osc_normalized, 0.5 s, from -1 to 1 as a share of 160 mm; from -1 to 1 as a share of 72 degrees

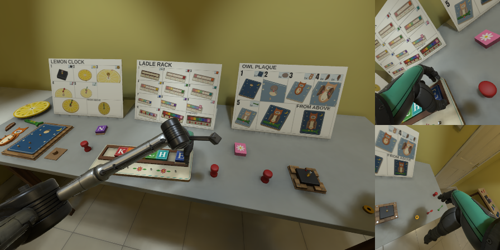R 421 -412 270, -1 0 -100, 69 -72 -1, 96, tips 15 -12 123, 21 106 124, 4 106 125, -13 107 122, -28 104 102. L 521 103 41, -1 0 -100, -100 -8 1, 57, tips 15 -11 124, 24 -83 125, 6 -84 126, -10 -40 65, -22 -39 59. Base. Head 11 32. Camera 149 18 494, 76 17 -63, 20 -98 -3

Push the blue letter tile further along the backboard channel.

[0.000, 0.000, 0.000, 0.000, 0.000, 0.000, -1.00, 0.000, 0.000, 0.000, 0.000, 0.000, 0.000, 0.000, 0.000, 0.000, 0.000, 0.000, 0.000, 0.000, 0.000, 0.000, 0.171, 0.174, -0.016, 0.000, 0.000, 0.000, -0.20, 0.000, 0.000, 0.000, 0.000, 0.000, 0.000, 0.000, 0.000, 0.000, 0.000, 0.000, 0.009, 0.000, 0.000, 0.000, 0.000, 0.000, 0.000, 0.000, 0.000]
